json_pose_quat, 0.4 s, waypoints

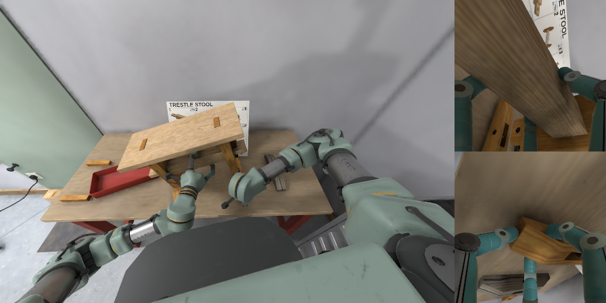R 407 -154 36, 39 -16 -91, 92 -2 39, 43, tips 0 -26 145, 27 16 146, -27 15 146. L 511 6 169, 93 -32 -16, 23 19 95, 69, tips 0 46 146, 36 -21 146, -36 -20 146. Base. Camera 106 -17 669, 65 -15 -75, -22 -98 0
{"right": {"position": [0.407, -0.154, 0.036], "rotation": [0.196, 0.710, 0.671, 0.087], "gripper": 0.043, "thumb": [0.000, -0.026, 0.145], "index": [0.027, 0.016, 0.146], "middle": [-0.027, 0.015, 0.146]}, "left": {"position": [0.511, 0.006, 0.169], "rotation": [0.572, 0.557, 0.519, 0.305], "gripper": 0.069, "thumb": [0.000, 0.046, 0.146], "index": [0.036, -0.021, 0.146], "middle": [-0.036, -0.020, 0.146]}, "base": [0.000, 0.000, 0.000]}

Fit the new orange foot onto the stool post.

{"right": {"position": [0.407, -0.145, 0.031], "rotation": [0.196, 0.710, 0.671, 0.089], "gripper": 0.027, "thumb": [0.000, -0.023, 0.144], "index": [0.001, 0.011, 0.135], "middle": [-0.001, 0.011, 0.135]}, "left": {"position": [0.509, -0.008, 0.161], "rotation": [0.545, 0.584, 0.504, 0.329], "gripper": 0.055, "thumb": [0.000, 0.010, 0.135], "index": [0.016, 0.017, 0.130], "middle": [-0.027, 0.016, 0.135]}}
